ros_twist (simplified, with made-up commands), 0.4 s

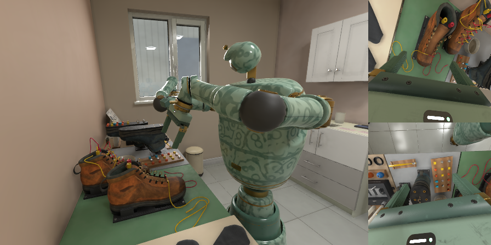R 188 -580 1081, 0 0 -100, 0 100 0, 110. L 457 -63 1080, 33 -27 -91, -7 -96 26, 110. Base. Camera 710 511 1280, -47 -85 -22, -87 49 -3

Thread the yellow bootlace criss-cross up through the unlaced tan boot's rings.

right_twist: {linear: {x: 0.000, y: 0.000, z: 0.000}, angular: {x: 0.00, y: 0.00, z: 0.00}}
right_gripper: {position: 0.110}
left_twist: {linear: {x: -0.089, y: 0.069, z: -0.020}, angular: {x: 0.33, y: 0.50, z: 0.24}}
left_gripper: {position: 0.110}
cmd_vel: {linear: {x: 0.000, y: 0.000}, angular: {z: 0.000}}
